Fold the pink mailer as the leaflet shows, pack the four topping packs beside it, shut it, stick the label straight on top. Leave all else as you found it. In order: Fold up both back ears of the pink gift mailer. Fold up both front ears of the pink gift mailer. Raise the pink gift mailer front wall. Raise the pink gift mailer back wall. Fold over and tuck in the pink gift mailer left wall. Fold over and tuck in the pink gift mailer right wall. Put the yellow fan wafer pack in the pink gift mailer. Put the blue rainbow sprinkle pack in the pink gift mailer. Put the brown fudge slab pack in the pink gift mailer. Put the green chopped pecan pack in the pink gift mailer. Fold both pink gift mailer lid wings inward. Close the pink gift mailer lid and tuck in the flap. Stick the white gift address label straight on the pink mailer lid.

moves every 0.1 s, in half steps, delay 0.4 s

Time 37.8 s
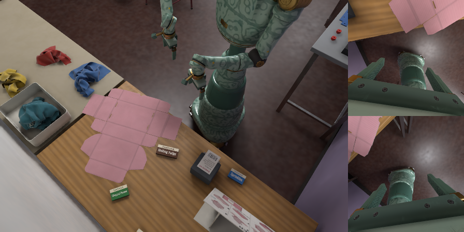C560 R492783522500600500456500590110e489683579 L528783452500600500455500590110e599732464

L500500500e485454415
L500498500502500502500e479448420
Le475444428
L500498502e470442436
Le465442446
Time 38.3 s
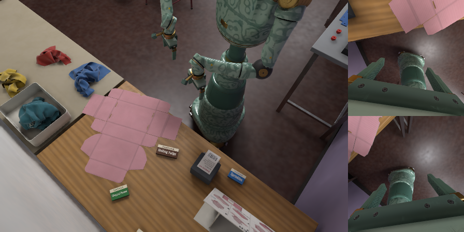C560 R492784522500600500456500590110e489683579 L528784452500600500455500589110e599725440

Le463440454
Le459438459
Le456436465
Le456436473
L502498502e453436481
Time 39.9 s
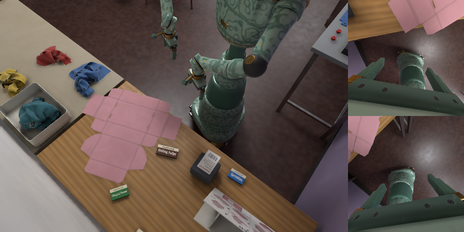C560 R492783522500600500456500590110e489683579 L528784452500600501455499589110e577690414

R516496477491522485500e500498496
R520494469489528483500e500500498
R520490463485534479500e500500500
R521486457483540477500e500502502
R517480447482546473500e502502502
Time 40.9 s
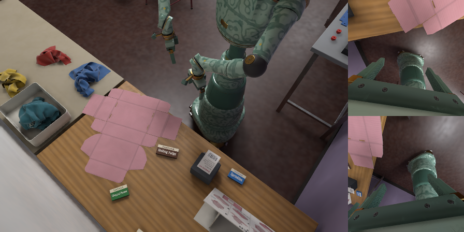C560 R499780508522595478501522598110e489684578 L528784452500600501455499589110e577690414

R457440419473582452500e502506504
R439438424473586450500e502506504
R420436431473590448500e504508504
R404436442474594444500e504510504
R389440457472596440500e504510506
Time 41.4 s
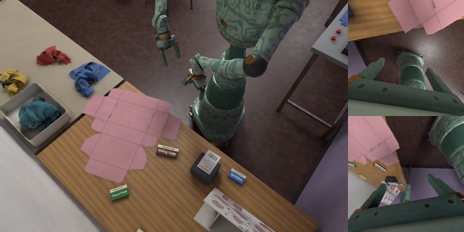C560 R496768488528578444565527571110e489685579 L528784452500600501455499589110e577690414

R373446474472598438500e504508506
R364456495472600436500
R363466517472602434500
R363482539472604434500e504508506
R370496558472604434500e506510506
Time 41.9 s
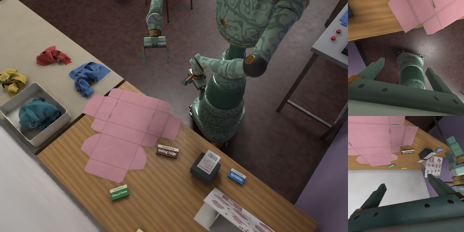C560 R472753473501553415599490494110e490686579 L528784452500600501455499589110e577690414

R385514575472602432500e506512504
R400524586472600432500e504508504
R422538593474598432500e504508502
R444546597476594432500e502506502
R466548596478592432500e502504502
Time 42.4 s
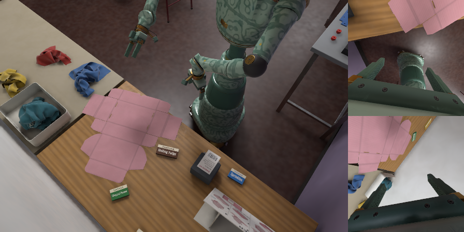C560 R438748481454548425538434435110e491688580 L528784452500600501455499589110e577690414

R486550591480588435500
R505546580482586437500e498496496
R518538569486582441500e497490492
R524526560487578445500e495486490
R529516550489572449500e493484488
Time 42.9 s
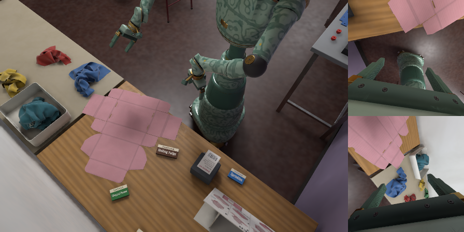C560 R422759504440570460442428461110e491689581 L528784452500600501455499589110e577690414

R531504540493568453500e493480486
R532496532497564458500e493476484
R530488526498560464500e491476483
R527480518498554468500e491478483
R525476514500548472500e493478486
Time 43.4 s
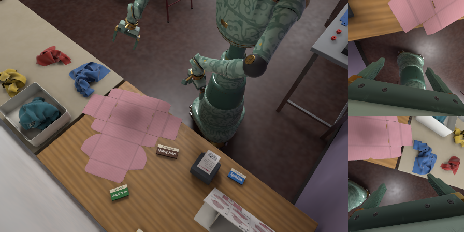C560 R427766520462592485409466524110e490687579 L528784452500600501455499589110e577690414

R523476512502544476500e493478486
R519476509503536478500e497480486
R516478507503530482500e497484486
R512482505503524486500e499486488
R510484503501518490500
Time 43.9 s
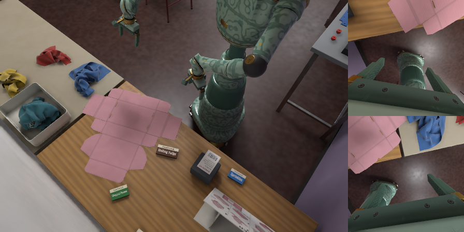C560 R434763526487599496426492566110e488682576 L528784452500600501455499589110e577690414

R508488503500512494500
R504494502
hold
hold
L473474486500496500473
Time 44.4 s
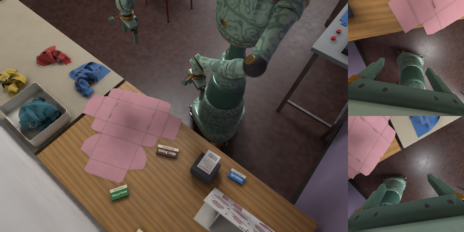C560 R437758527499600499442500582110e487678574 L528784452500600501455499589110e577690414

L446448470498494500460
L430434461498492500460
L432436464500490500460
L432436464500490500460
L434436462498492500460
L434436462498490502500
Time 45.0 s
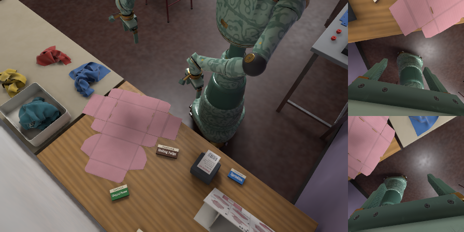C560 R438758527500600500443500583110e487677574 L523779449500600501453499588080e575687414

L438440466500490502500
L461460479
L484484493
hold
hold
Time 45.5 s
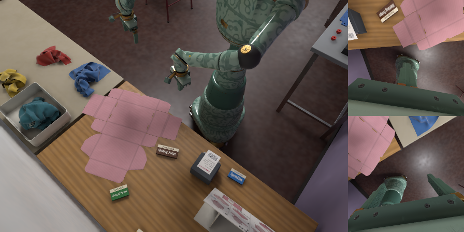C560 R438758527500600500443500582110e487677574 L505762439500600500446500584000e568679416

L502500500
hold
hold
B502498503
B504496506
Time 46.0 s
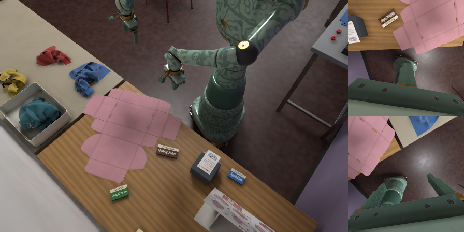C560 R438758527500600500443500582110e487677574 L500757436500600500444500583000e565677417

B506493509
B508491511
B511489514
B513487517
B514485520
B516484522
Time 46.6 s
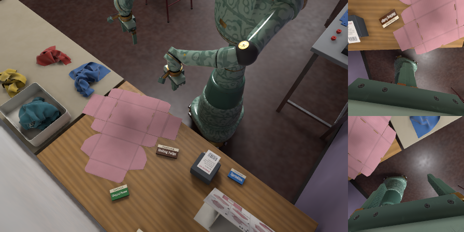C560 R435758525499600500442500581110e485677573 L499757435500600500442500582000e565677418

B518482525
B520480527
R500500500 B522478529
B523477530
B524476532
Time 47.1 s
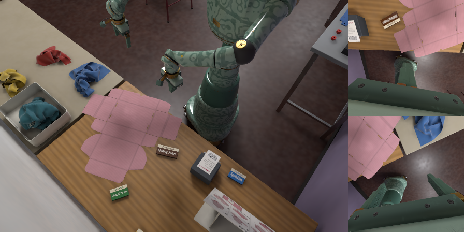C560 R426758518500600500436500577110e473677569 L496757432500600500437500578000e563677419

B525475534
B526474536
B527474536
B528473536
B528472537
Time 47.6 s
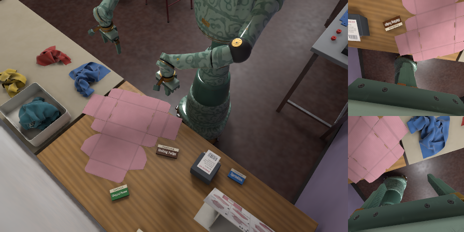C560 R412758504500600500428500570110e454677561 L491757427500600500429500570000e559677421

B528472538
B528473538
B527473537
B527473536
B527473536
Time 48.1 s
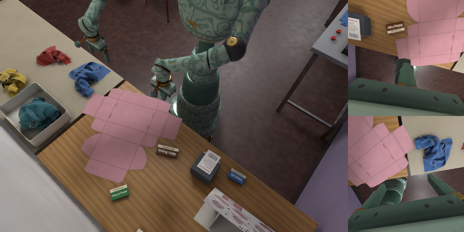C560 R398758486500600500420500560110e432677548 L486758420500600500420500560000e555677423

B526474535
B525475534
B524476532
B523477530
B521479529
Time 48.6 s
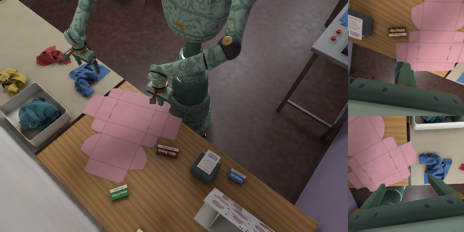C560 R387758466500600500413500549110e412677532 L483757412500600500413500549000e550677424

B519480527
B518482524
B516484522
B514486519
B512487517
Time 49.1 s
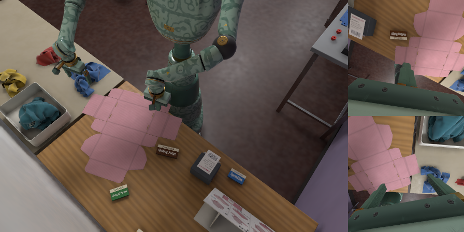C560 R379758448500600500408500539110e397677516 L481758406500600500408500539000e546677425

B511489514
B508492511
B506494508
B504496505
hold
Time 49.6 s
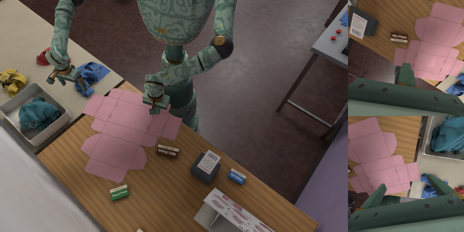C560 R375758436500600500405500532110e388677504 L480758401500600500405500532000e544677425

hold
hold
R502500502 L502500502
R500508500e500516502 L500508500e502514500
R500518500e500532504 L500518500e502528502
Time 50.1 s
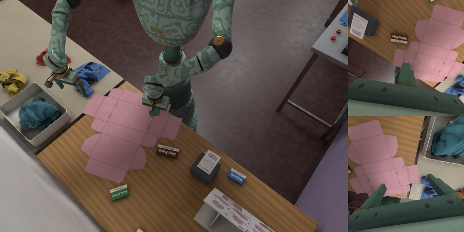C560 R374758433500600500405500530110e384677500 L479758400500600500405500530000e542677425

R502528500e500542504 L500528502e504540502
R500534500e500548504 L500534500e504544502
R500544502e502556504 L502544500e502552502
R500552502e504560502 L502552500e500556502
R500554500e504558500 L502554502e500556502
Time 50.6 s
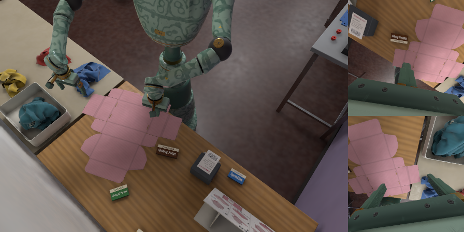C560 R374761433500600500405500530110e385681501 L479760400500600500405500530000e543679425

R502548500e500554500 L500548502e502552500
R500540500e498550502 L500540500e502548498
R500540502e498550502 L500540500e502548498
R502544502e498550502 L500544502e502548500
R500542500e498548502 L500542502e502546498
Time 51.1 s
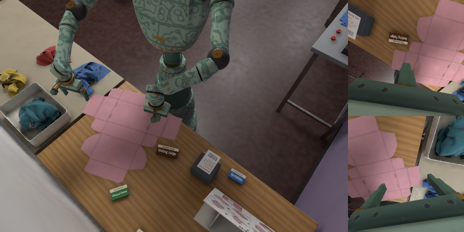C560 R374773433500600500405500530110e385695501 L479773400500600500405500530000e543693426

R500540500e496546502 L502540500e502544498
R500538502e496544502 L502538500e502544496
R500538502e496544502 L500538502e502544498
R500538502e496546502 L500538502e500544498
R500540500e496546500 L500538500e500542496
